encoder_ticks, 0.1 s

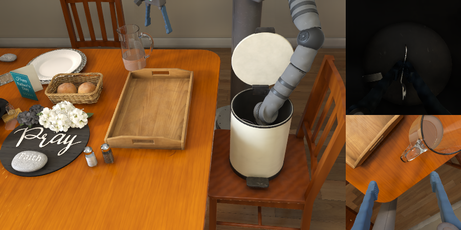R joints 91 39 -92 112 125 -107 97, 472 -136 963, 0 0 -100, 17 -99 0, 124. L joints 47 50 -106 63 -102 30 -61, 435 454 508, 13 -6 -99, -94 -31 -10, 2. Camera 1326 1117 1743, -43 -61 -66, -77 63 -9
3085,2487,1002,3319,3466,826,3157,124,2578,2619,842,2759,889,2384,1351,2

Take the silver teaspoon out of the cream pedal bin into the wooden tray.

3085,2487,1002,3319,3466,826,3157,124,2627,2696,837,2868,867,2419,1355,0
